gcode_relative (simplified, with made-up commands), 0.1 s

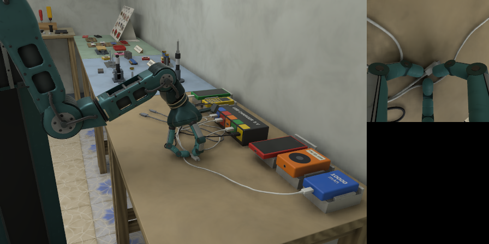R 310 336 854, 42 -13 -90, 16 -96 22, 17, tips 0 -17 136, 15 9 137, -14 8 135. Base. Camera 749 -275 1296, -56 72 -41, 78 62 2

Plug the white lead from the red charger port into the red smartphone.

G91 G1 X0.0 Y0.0 Z0.0 A0.0 B0.0 C0.0 S15.2
M100 (thumb) 0.0 2.1 -0.6
M100 (index) -2.9 -2.3 0.1
M100 (middle) 2.0 -2.0 -0.9
